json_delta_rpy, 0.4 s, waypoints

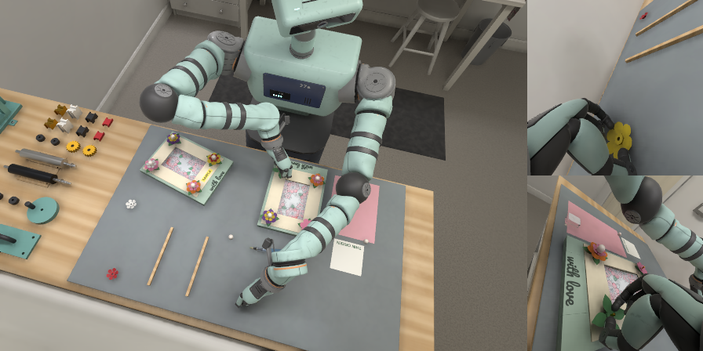R 329 25 38, 0 0 -100, 71 70 0, 5, tips 14 25 91, 15 48 93, 6 37 55. L 708 32 11, 0 0 -100, -80 60 0, 21, tips 14 -15 91, 14 -61 92, 5 -37 56. Base. Camera 814 55 911, -46 -8 -88, -25 97 4

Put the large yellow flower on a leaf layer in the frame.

{"right": {"position": {"x": 0.1, "y": -0.2, "z": -6.7}, "rotation": {"roll": -0.2, "pitch": -0.3, "yaw": 0.1}, "grip": 0.00, "thumb": {"thumb_x": 0.7, "thumb_y": 2.8, "thumb_z": -0.9}, "index": {"index_x": 0.6, "index_y": -5.4, "index_z": -2.9}, "middle": {"middle_x": 0.0, "middle_y": -1.0, "middle_z": 0.8}}, "left": {"position": {"x": 0.2, "y": -0.1, "z": -0.8}, "rotation": {"roll": 0.2, "pitch": 0.1, "yaw": 0.3}, "grip": 0.08, "thumb": {"thumb_x": -1.0, "thumb_y": -3.1, "thumb_z": -1.1}, "index": {"index_x": 0.2, "index_y": 4.0, "index_z": -1.0}, "middle": {"middle_x": 0.0, "middle_y": 0.0, "middle_z": -0.1}}, "base": {"forward": 0.0, "left": 0.5, "turn_left": 0.0}}
